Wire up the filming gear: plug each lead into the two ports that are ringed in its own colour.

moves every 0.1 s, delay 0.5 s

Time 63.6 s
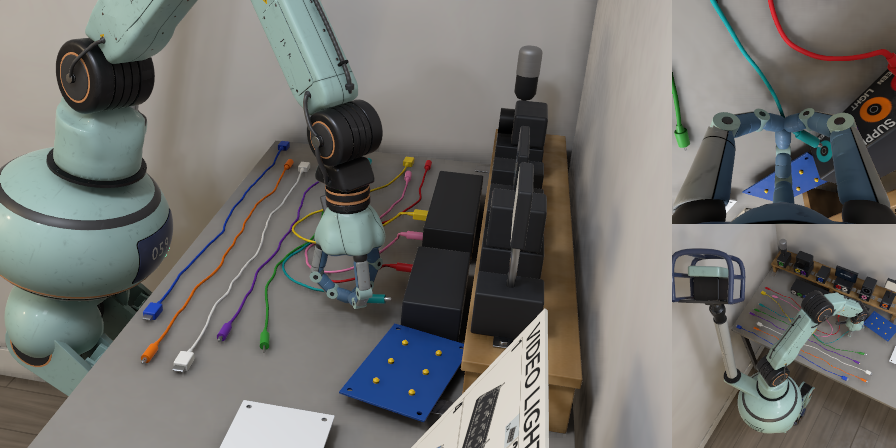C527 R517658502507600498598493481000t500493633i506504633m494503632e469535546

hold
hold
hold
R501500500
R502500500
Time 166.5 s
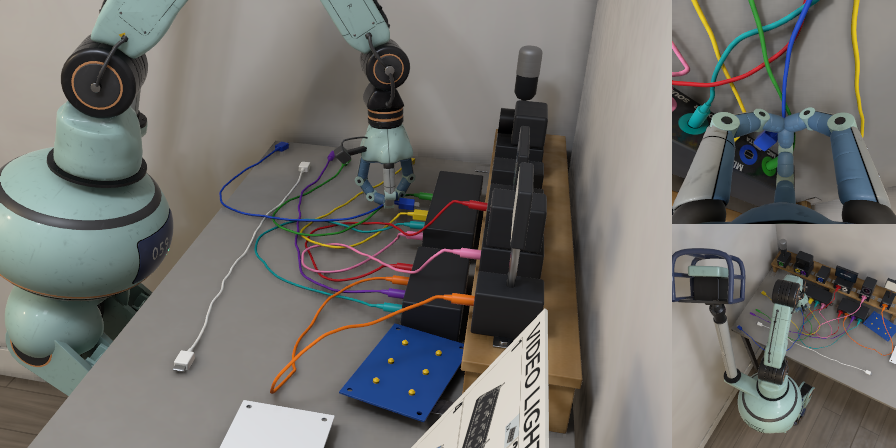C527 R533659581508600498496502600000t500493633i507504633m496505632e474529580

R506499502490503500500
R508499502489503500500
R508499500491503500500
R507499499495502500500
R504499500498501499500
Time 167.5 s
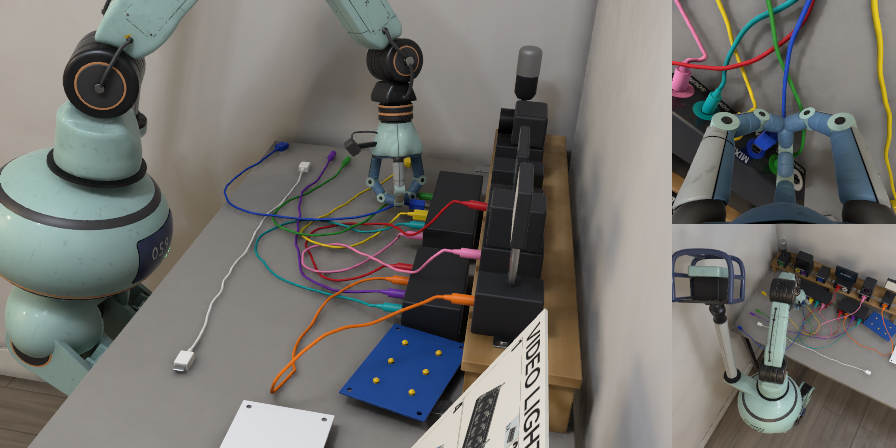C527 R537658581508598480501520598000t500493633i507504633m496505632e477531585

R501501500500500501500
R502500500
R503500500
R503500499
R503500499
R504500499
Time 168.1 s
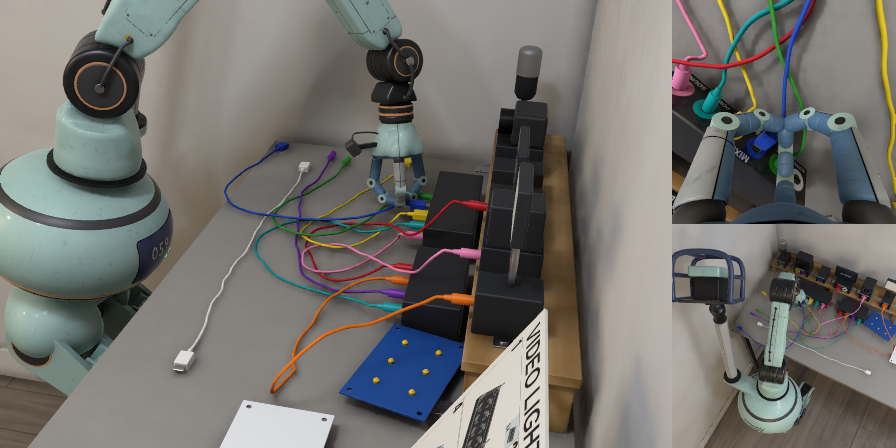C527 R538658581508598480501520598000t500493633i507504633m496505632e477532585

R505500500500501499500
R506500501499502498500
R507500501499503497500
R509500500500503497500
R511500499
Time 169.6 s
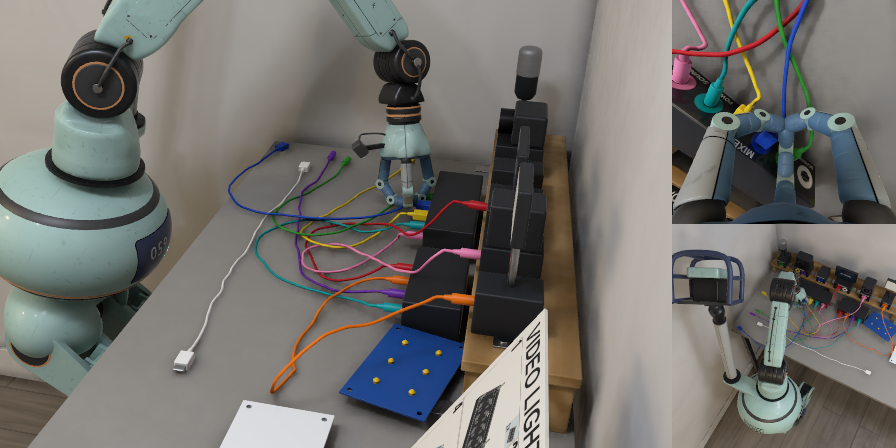C527 R541659581509597478506521598000t500493633i507505633m496505632e479534585

R496499501t500489500i508504499m489503500
R494498501t500488500i510506500m486505501
R495498501t500488501i512507501m485506502
Rt500495500i506504501m493504501
Rt500500501m498501500
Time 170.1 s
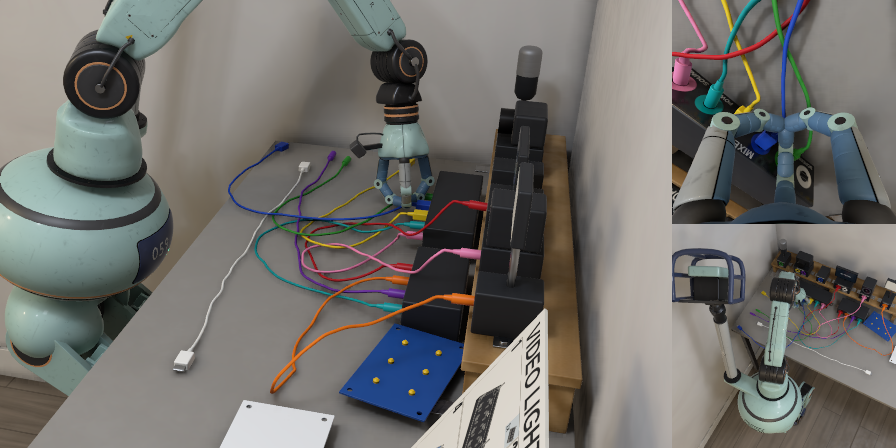C527 R540658581510597479506521598000t500492633i507504633m496505632e478533585

Rt500502500i499500500m501500500
R500499500
R497492501i499499501m501500501
R493484502500499500500
R484478508501494501500
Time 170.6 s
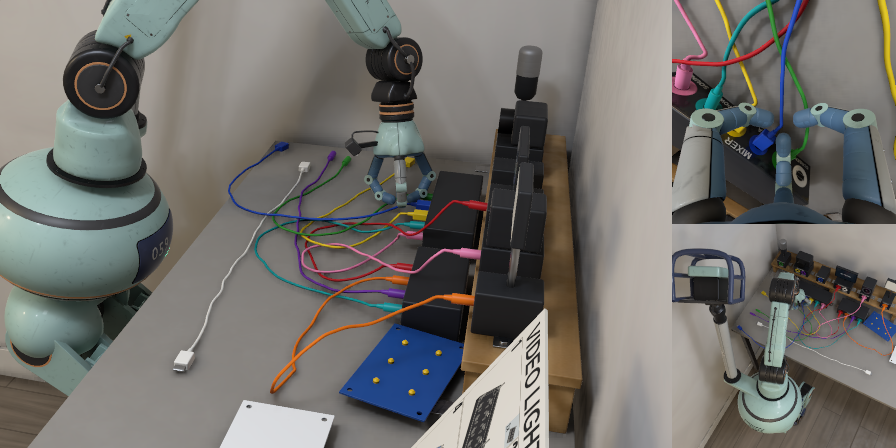C527 R539658582510597479506521598024t500480633i517510632m482509632e477531585

R477477514501487501500
R471482521502478502500
R470489526503471504500
R470493529504468504500
R471495529504468505500
R471496528503468505500
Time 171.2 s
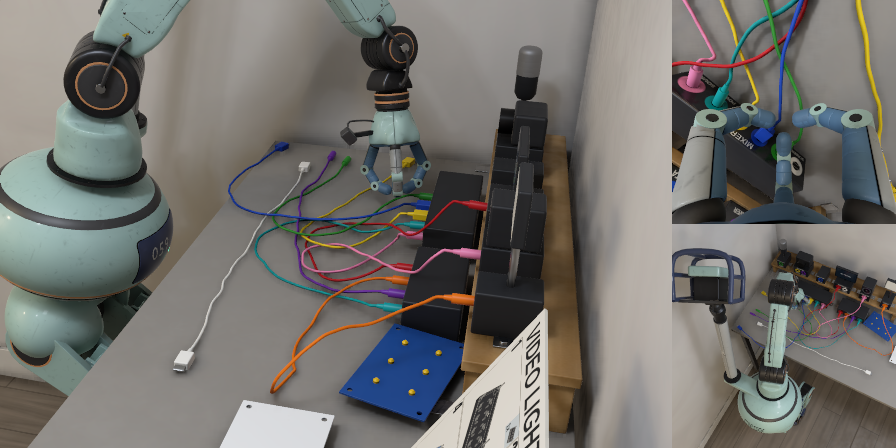C527 R534651584511597480499520598022t500481632i516509633m483509633e468525585

R472496529502468505500
R472496529502468505500
R471495529501468506500
R471495529501467506500
R472495529500468506500
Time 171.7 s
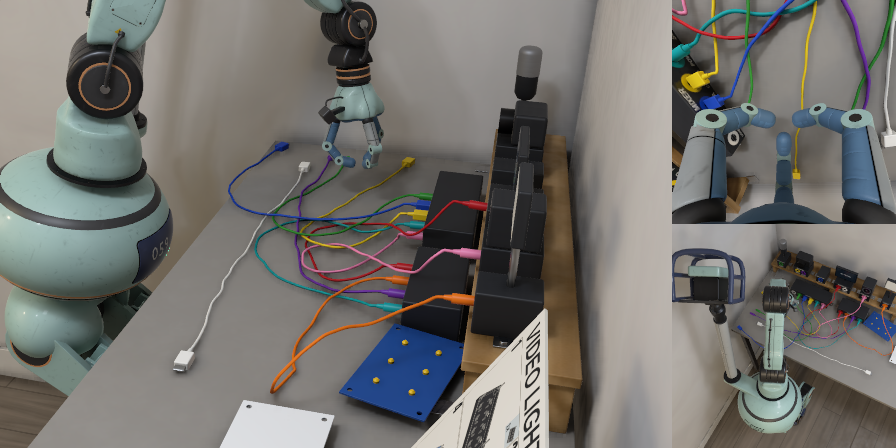C527 R518645599513599492447513584022t500481632i516509633m483509633e456518586

R474496527500471505500
R477497524500474504500
R483498518500480503500
R489498512499488503500
R495499505500494502500
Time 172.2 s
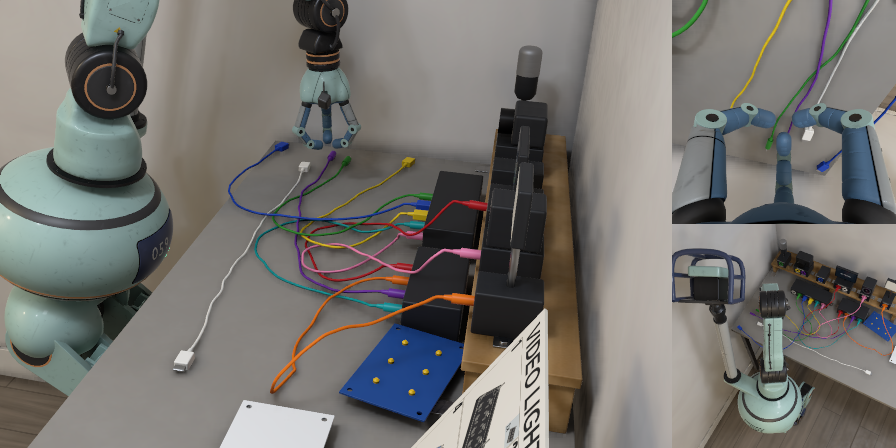C527 R503643615506600500408506538022t500481632i516509633m483509633e449515587

hold
hold
hold
R500509500
R499519499
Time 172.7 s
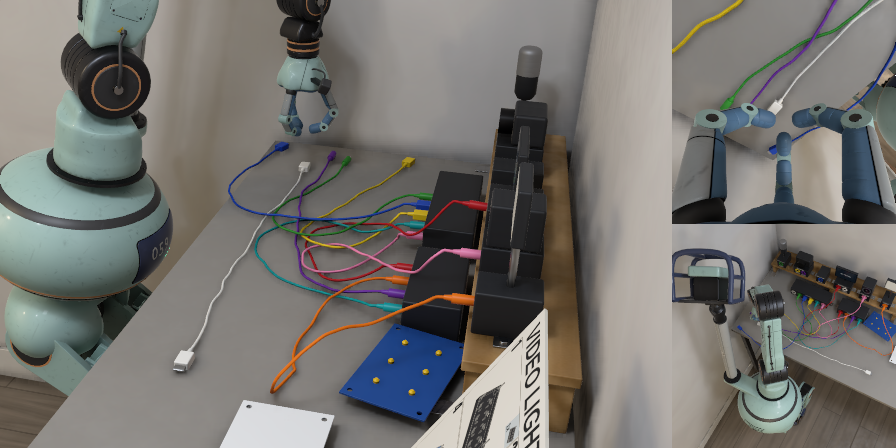C527 R493641625500600499400500502022t500481632i516509633m483509633e448515589

R499531498
R499539498
R499538499
R500532499t500504500i495497499m505497499
R499522499500500499500
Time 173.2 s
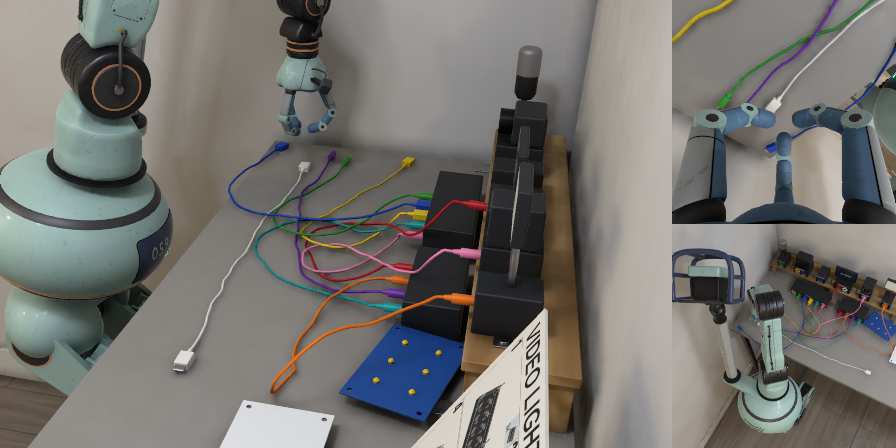C527 R493644625500600500400500502022t500481632i516509633m483509633e451516590

R499512500t500504501i495497500m505497500
R500505500t500504500i496498500m504498500
Rt500504500i496498500m504498500
Rt500505500i496498500m505498500
Rt500505500i496497500m504497500
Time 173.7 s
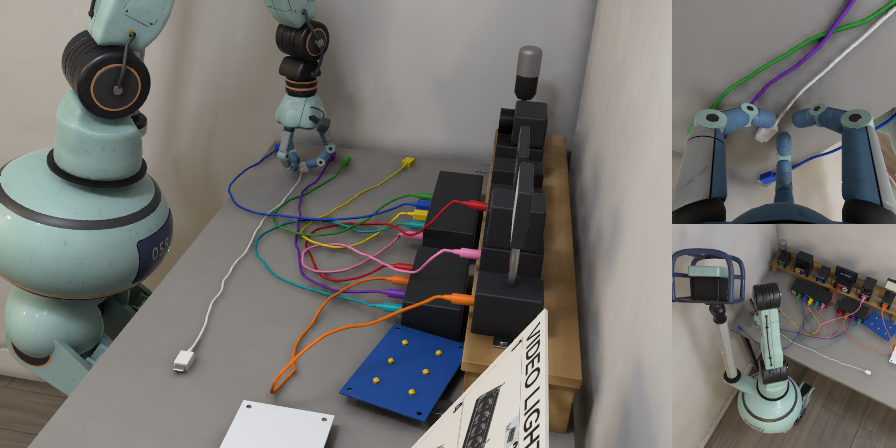C527 R493662624499600500400499502017t500483632i514508633m486508633e463523598

Rt500505500i495497500m504497500
Rt500506499i495497499m505497499
Rt500501499i498499499m506496499
Rt500503498i497498498m502498498
Rt500514489i483490484m516490484
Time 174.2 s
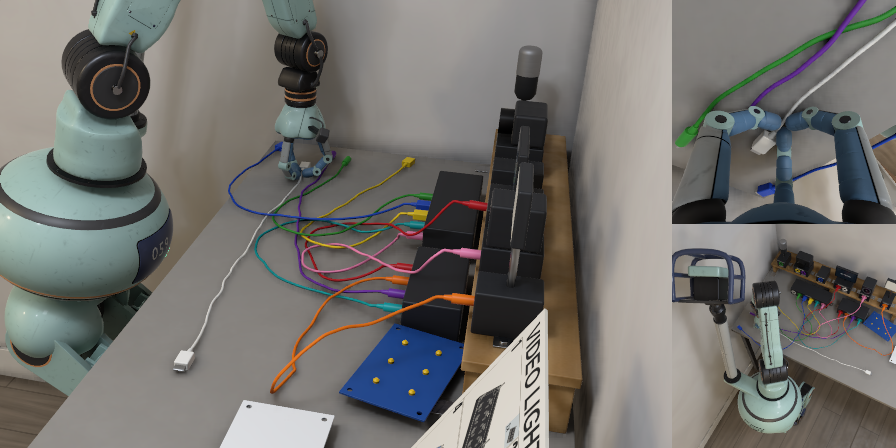C527 R493664624500600500400500502005t500489633i509505633m492505633e464524598

Rt500524478i472484467m527484467
R500501500t500529469i467481452m532481452
Rt500527471i468482454m531481454
Rt500526473i469482456m529482457
Ri469482457
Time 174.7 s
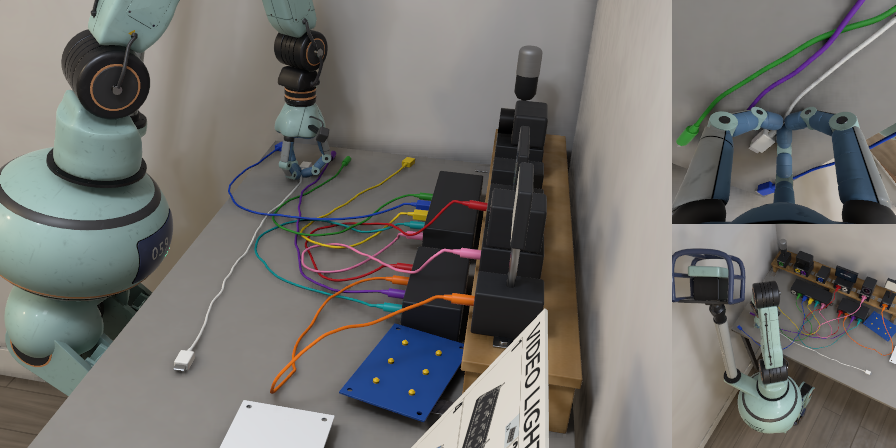C527 R492664624500600500400500502002t500490634i508505634m493504634e464524598

hold
hold
R500491500
R502481499500501500500
R509474494501507500500
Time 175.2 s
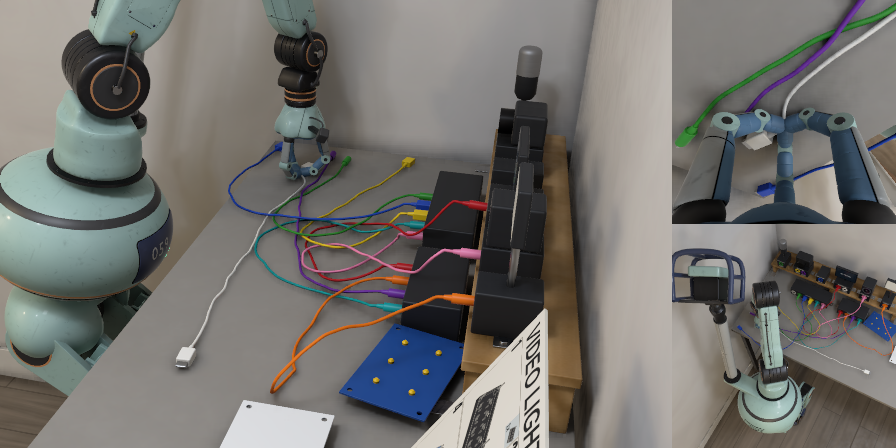C527 R492664624500600500400500502000t500494632i506504632m497503631e464524598

R517472488501515500500
R527479483501523499500
R534489479501528498500
R537495477501530498500
R537498477501530498500
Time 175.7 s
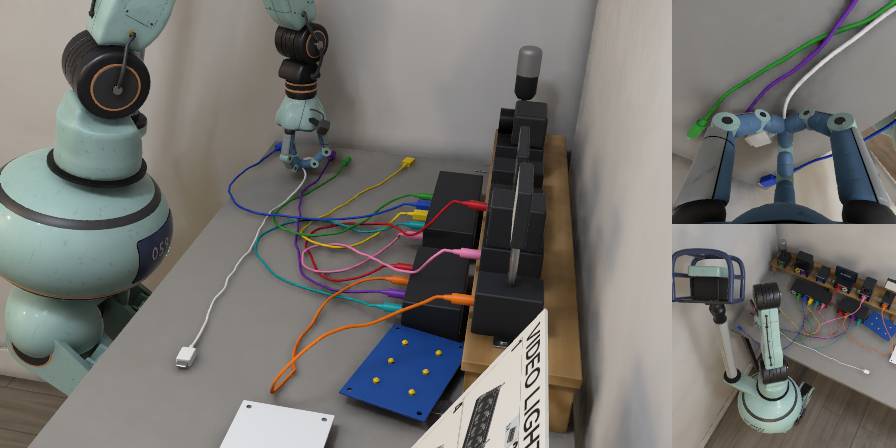C527 R494657623500600500400500506000t500494632i506504632m497504631e459520595

R537499476500531498500
R537499476500531498500
R537500477500530497500
R536503478500529497500
R534509480500525497500
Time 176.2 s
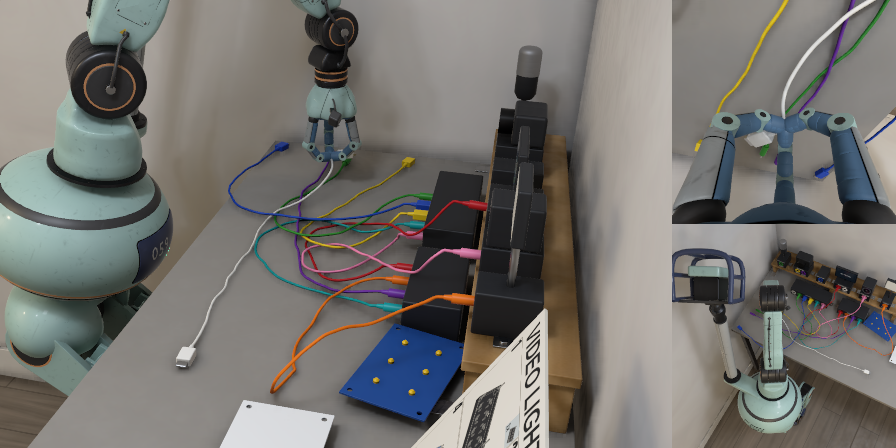C527 R513651610504600502419502558000t500494632i506504632m497504631e461520589

R530514484499519498500
R521516490499512499500
R512515495500505499500
R505509498
hold
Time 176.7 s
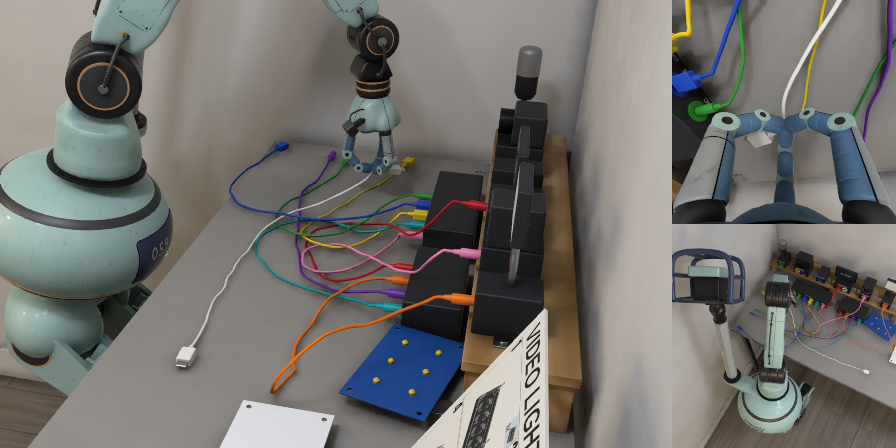C527 R533653598508600499459504591000t500494632i506504632m497504631e470526586

hold
R500500500
R501500501499501500500
R504501506496503498500
R507502510493504496500
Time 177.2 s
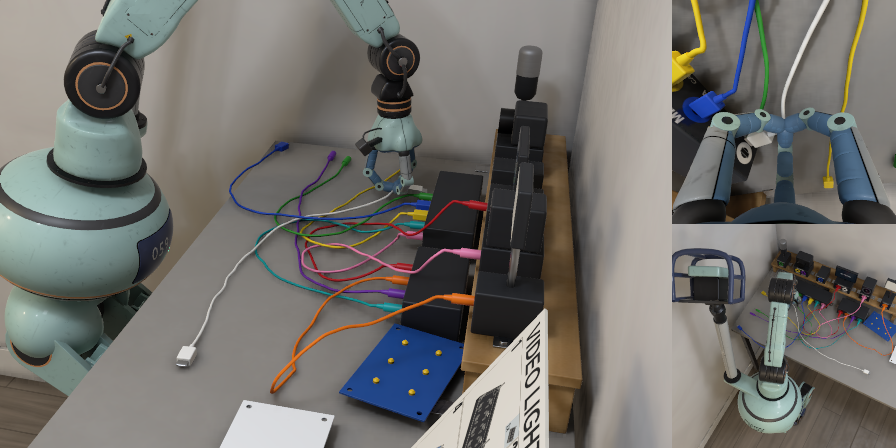C527 R537658596508600498466504594000t500494632i506504632m497504631e476531586

R509501510493504495500
R509500508495504496500
R506500504
hold
hold
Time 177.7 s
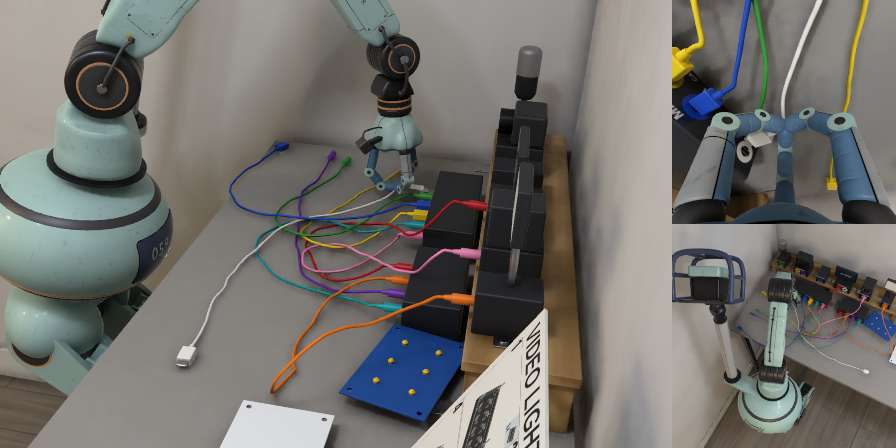C527 R539659598511599493469510595000t500494632i506504632m497504631e477532589

hold
R501500500
R502500499
R502499499
R502499499
R503500500
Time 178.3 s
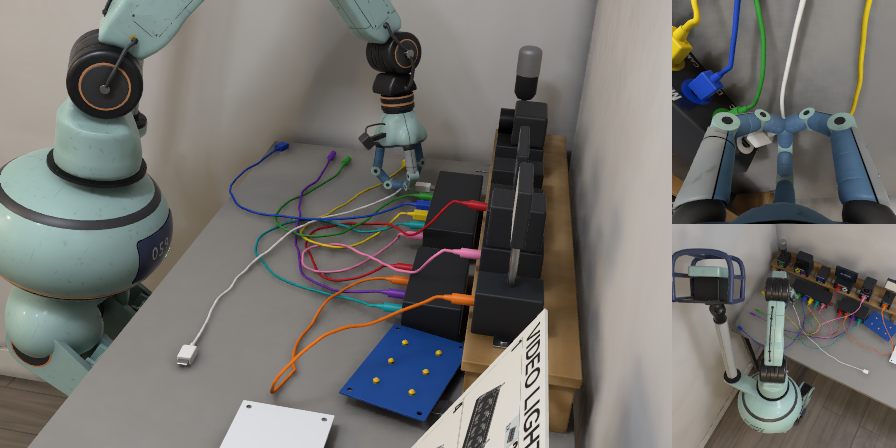C527 R542659600514598488473515595000t500494632i506504632m497504631e478533591

R504500500
R505500499
R507499498
R510499498i468481457
R512499498
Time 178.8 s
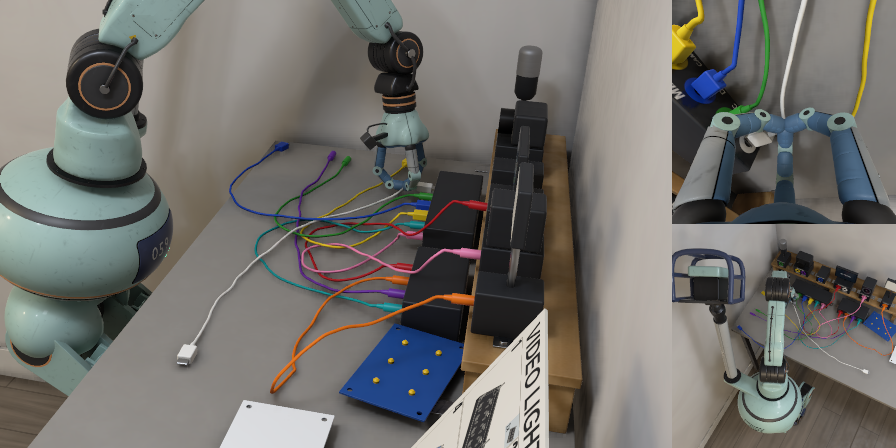C527 R543659600513598488473515595000t500494632i506504632m497504631e478533591

R513499498
R512500498
R512499498500501499500
R511499498t500525473
R511499498500500499500
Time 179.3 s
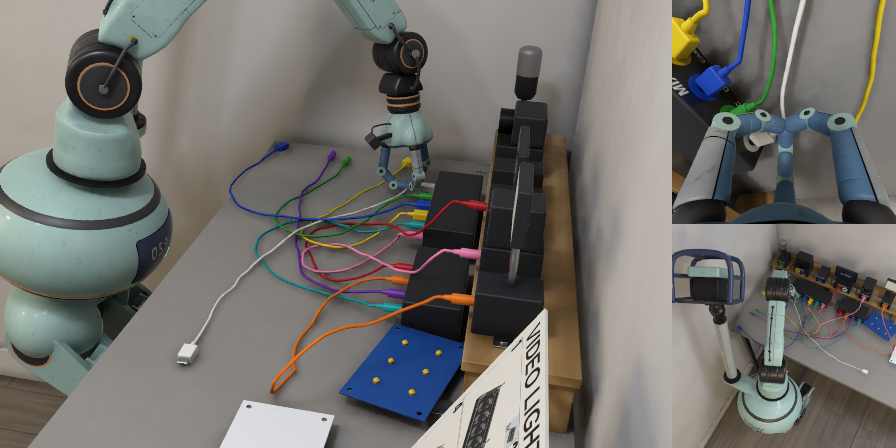C527 R545658599513598488473515595000t500494632i506504632m497504632e480534591

Ri468480456
R510499499
R505499500m529480456
R500499500i468480457m529480457
R499500501t500517482i475484471m522484471
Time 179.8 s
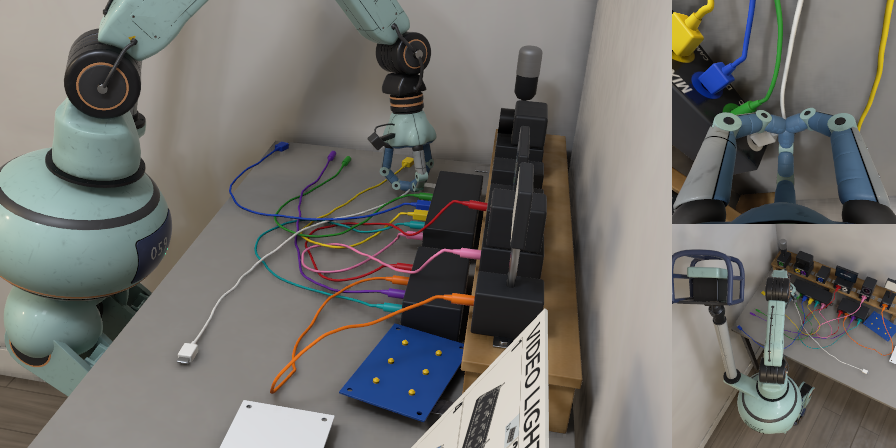C527 R546659599513598487473516595000t500496632i506505632m497505632e480535591

R499500501t500500495i493494491m504495491
R497499501t500487501i508504500m489504500
R495498501t500486502i511506501m486506501
R495499500t500487502i511508502m484506503
Rt500495500i506504501m491504502
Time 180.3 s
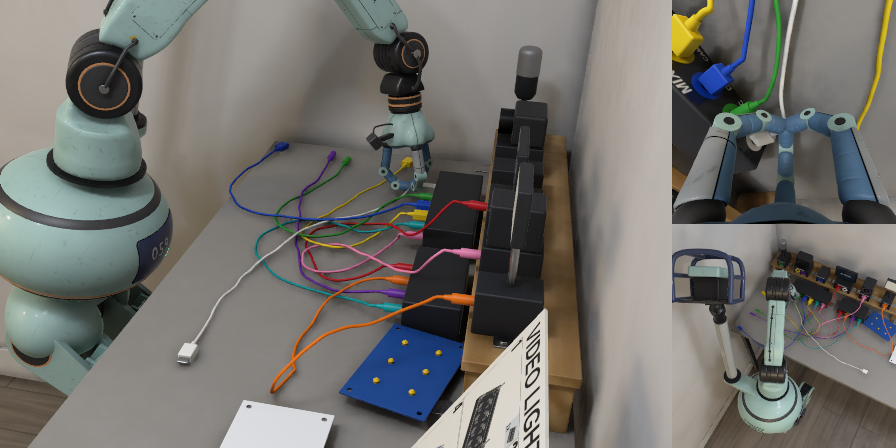C527 R545659599514598487473516595000t500494632i506504632m497504632e479534591

Rt500500499m498501501
Ri499499500
R499498500i499499500
R497492501
R493485503
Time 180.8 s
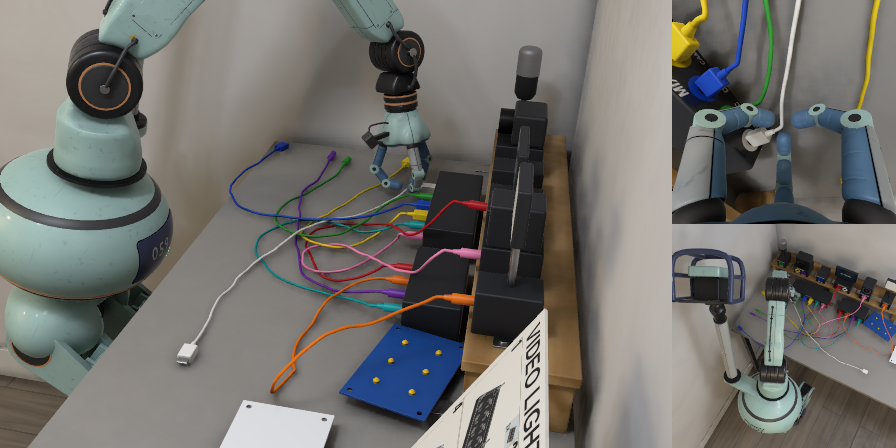C527 R543658600514598487473516595025t500479633i518510632m482511633e478533591

R485480507500497501500
R476478513501494501500
R466482523502489502500
R459487532502484503500
R456492536502481504500
R455494537502480504500
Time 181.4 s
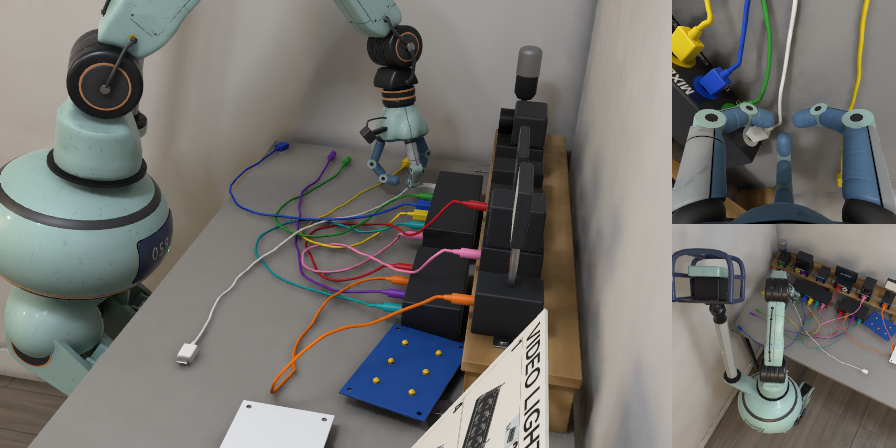C527 R541654601514598488473516595023t500480632i517509632m483510633e474529590

R455495537502480505500
R456495538501480505500
R456495538501481505500
R456495538501480505500
R455495538501480505500
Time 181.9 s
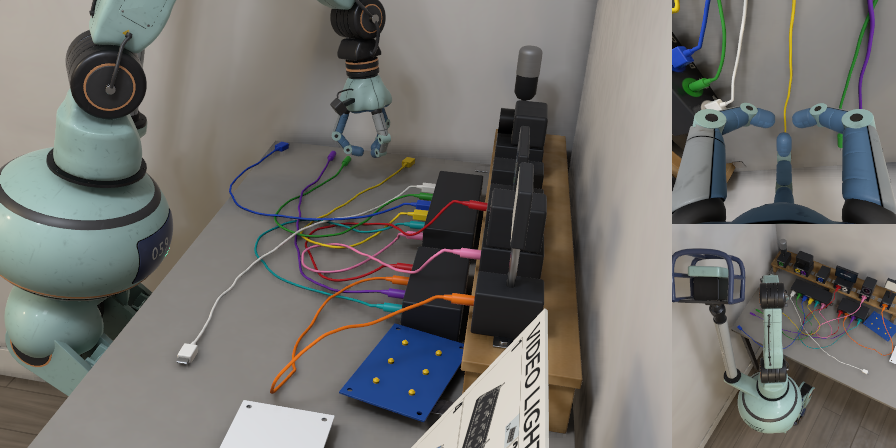C527 R521646616512599494448512585023t500480632i517509632m483510633e460520592

R456495538501481505500
R465496530501485504500
R483498515501492502500
R495500504
hold
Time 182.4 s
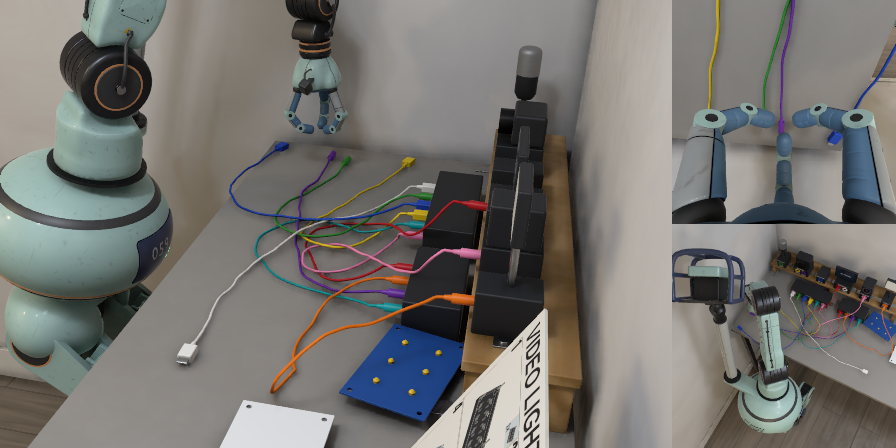C527 R497643636506600499421506560023t500480632i517509632m483510633e452517596

R500500500500500501500
hold
hold
R496508503501498502500
R491517506502496504500
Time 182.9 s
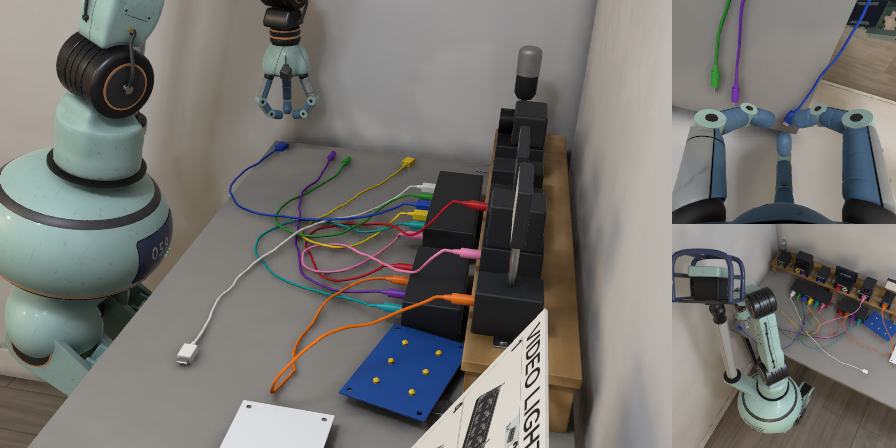C527 R485642646503600500411502546023t500480632i517509632m483510633e450516598

R486528508504494507500
R483535509505493509500
R486536508504494508500
R491532505502496505500t500504500i496498500m505497499
R495523502501498502500m505497499
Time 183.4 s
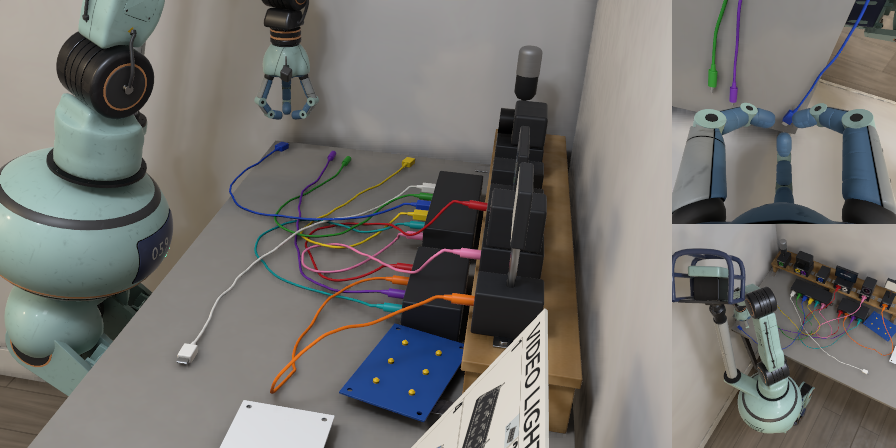C527 R484645647499600502410499543023t500480632i517509632m483510633e452518600

R498514500t500504500i496498500m504497500
R500506500t500504500i496498500m504498500
Rt500504500i496498500m504498500
Rt500504500i496498500m504498500
Rt500504500i496497500m504498500
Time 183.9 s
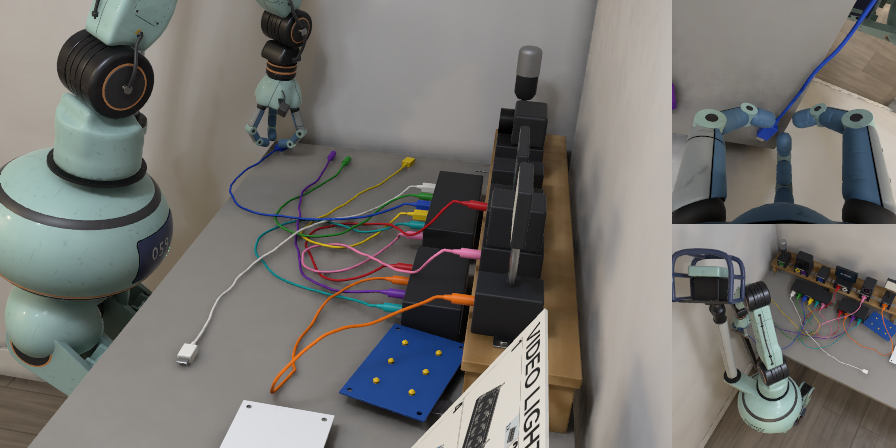C527 R477661651488599506407487535019t500482632i515509632m485509632e462525610

Rt500504500i496497500m504498500
Rt500504500i496497500m504497500
Rt500505500i495497499m505497500
Rt500506499i494497498m505497499
Rt500507495i491495493m509495493
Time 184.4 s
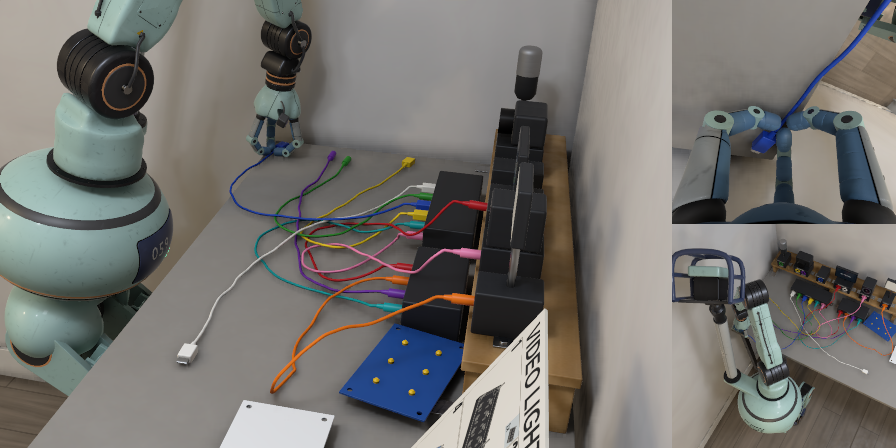C527 R477664651488599507407487534006t500489632i509506633m491505632e463526611

Rt500518484i476486475m523486475
Rt500527472i468481456m532481456
Rt500529469i466481450m533481450
Rt500528470m533481451
Ri467481451m533480452
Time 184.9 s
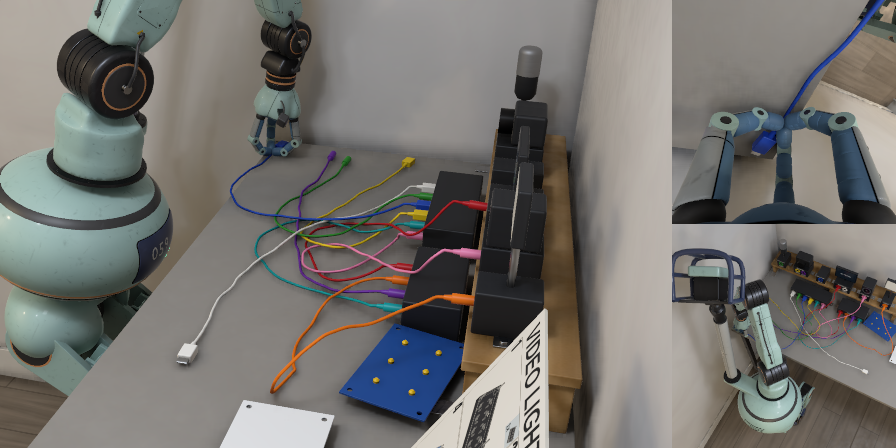C527 R477663651488599507407487534001t500492635i508504635m493505635e462526611

hold
hold
R500490499
R502479497501501500500
R510471487501504499500
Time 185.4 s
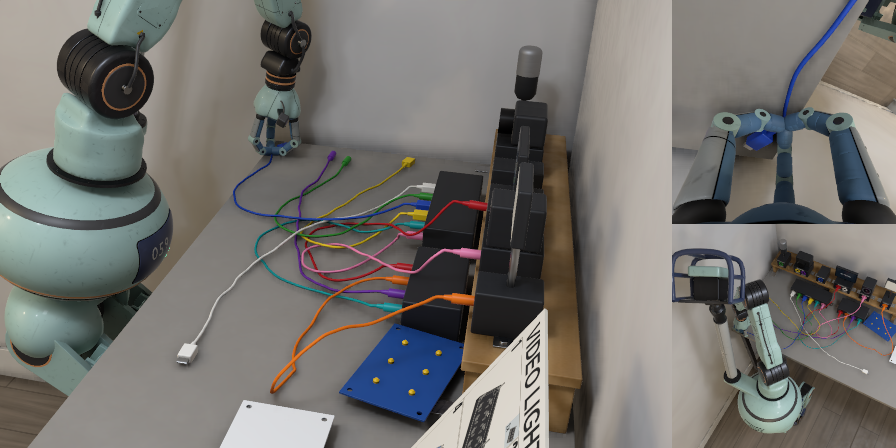C527 R477664651488599506407487534000t500494633i506503634m494505634e463526611

R520468475500507498500
R530473463500511498500
R536482454500514497500
R539488450499515496500
R539490450498516496500
R539490450498516497500
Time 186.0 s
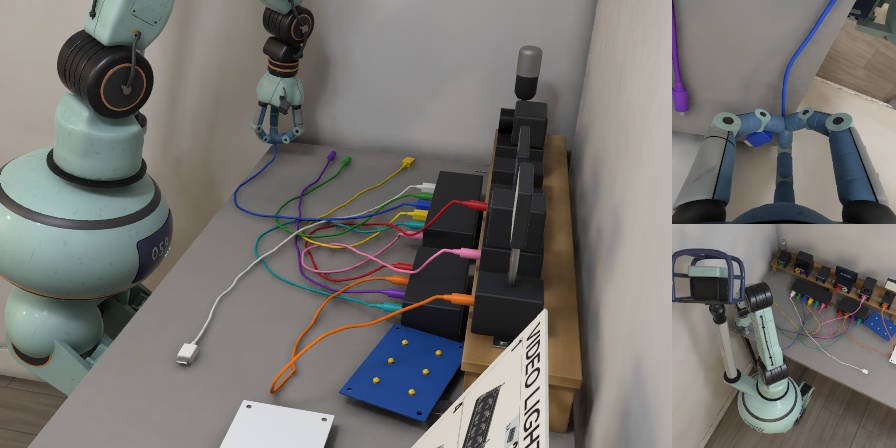C527 R483651643491599508410488541000t500494633i506503634m494505634e456520601

R541490449499516496500
R540491450498515496500
R540491450498515496500
R540491450498516496500
R540491450497516496500
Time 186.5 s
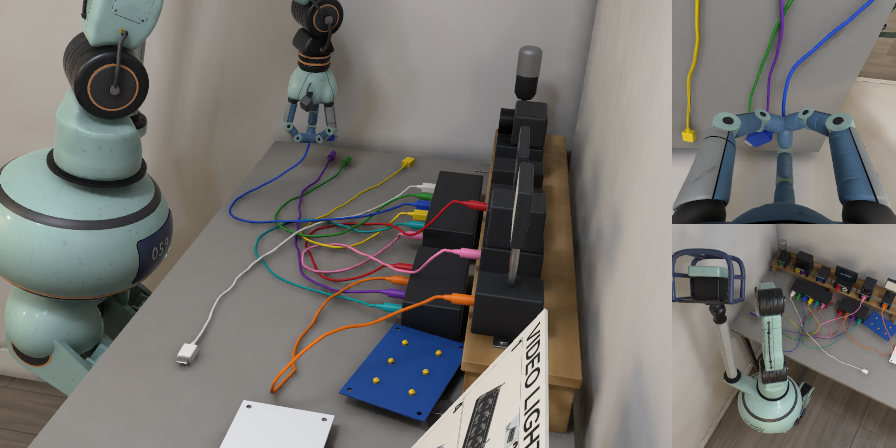C527 R502645620498600509423493563000t500494633i506503634m494505634e453517588

R541491450497516497500
R541491450497516497500
R541492450497516497500
R541493452497515497500
R541497459497513497500
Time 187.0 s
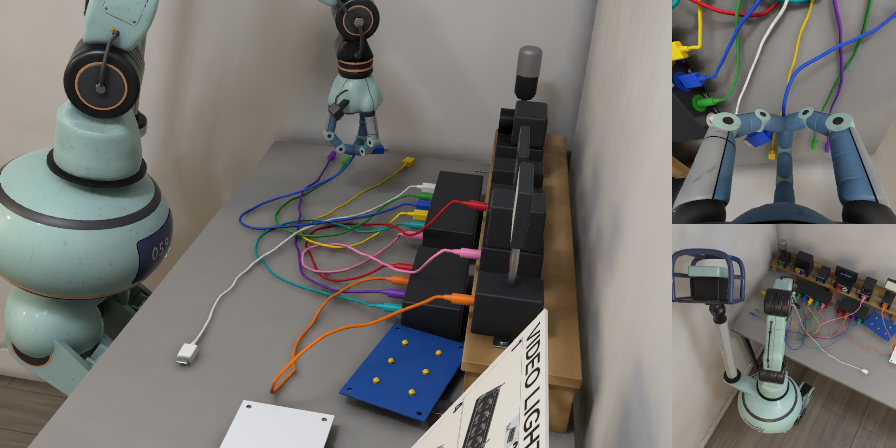C527 R523639592507600506444499583000t500494633i506503634m494505634e456518581

R538501467497510497500
R530505479498506498500
R521506489
R512504496
R504502499
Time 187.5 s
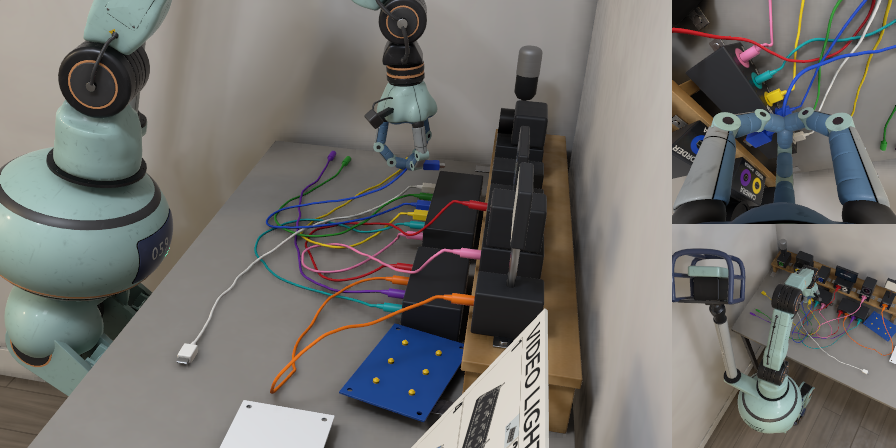C527 R544635567512599500469504595000t500494633i506503634m494505634e466524575

hold
hold
hold
R503500507502500500500
R507501512504500500500
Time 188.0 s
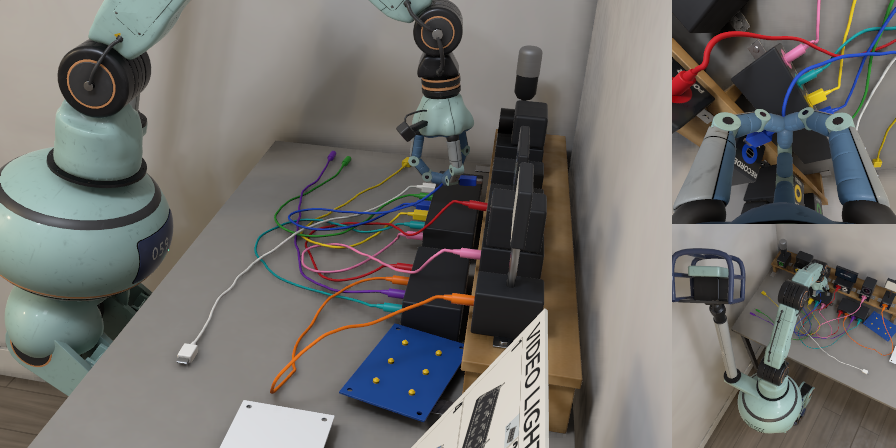C527 R554637560513599498474506596000t500494633i506503634m494505634e473529573

R509501511504500500500
R508501508
R505500504501499500500
hold
hold
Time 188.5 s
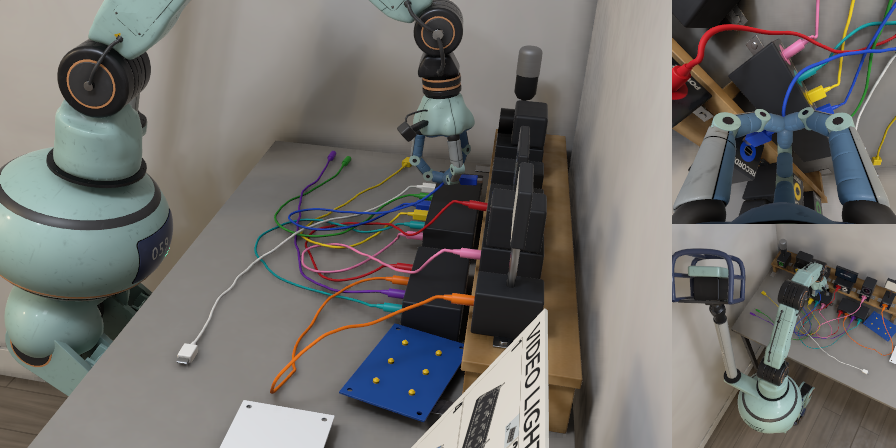C527 R556637564514599501474503596000t500494633i506503634m494505634e474530573

hold
hold
R500500500501500500500
R501500499
R502500499
R502500499
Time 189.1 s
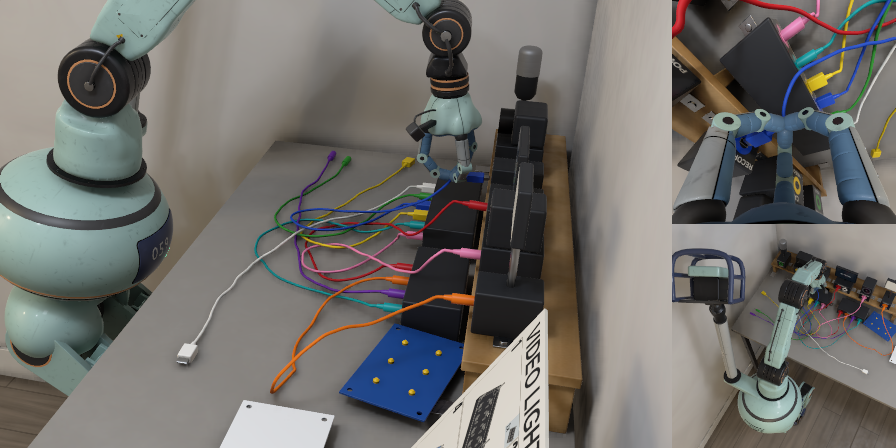C527 R558637565514599503473501596000t500494633i506503634m494505634e476531573

R503500499
R503500499
R505498499
R507496499500501500500
R509497498
R511498498500500500500
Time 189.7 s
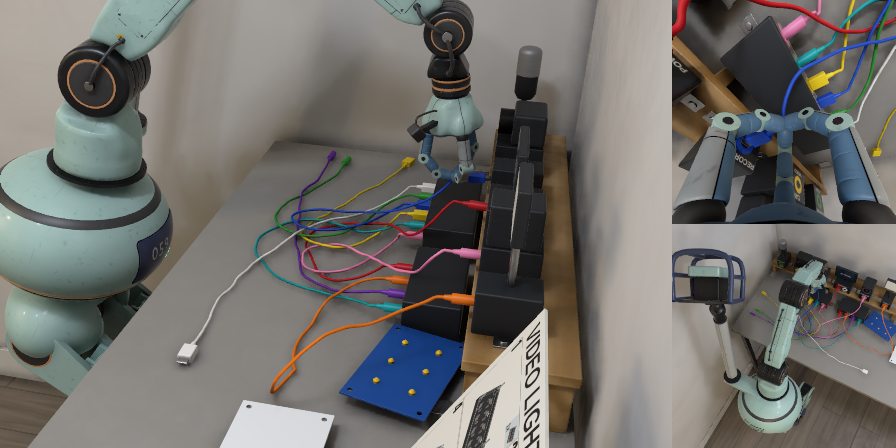C527 R558637565514599503473500596000t500494633i506503634m494505634e476532573

R513499497
R514500497t500527470
Rm533479451
R509499498i467480450
hold
